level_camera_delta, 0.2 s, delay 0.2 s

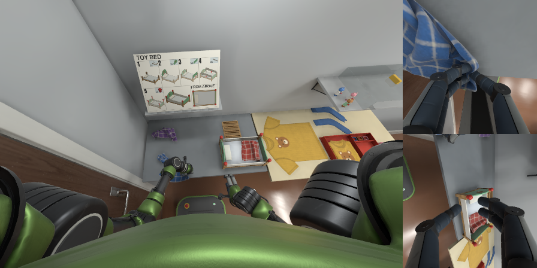R 140 804 144, -16 70 69, -4 -71 71, 30, tips 0 -24 146, 12 23 146, -12 23 147. L -104 1023 236, -6 100 -1, 100 6 3, 0, tips 0 6 147, 12 -5 147, -12 -5 148. Base. Camera 1064, 0 88 47, 100 0 0

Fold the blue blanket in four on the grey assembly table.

R500500500500500500501t500499500i500500500m500500500 L566507494500500499500t500484492i500512494m500515493 B500500500
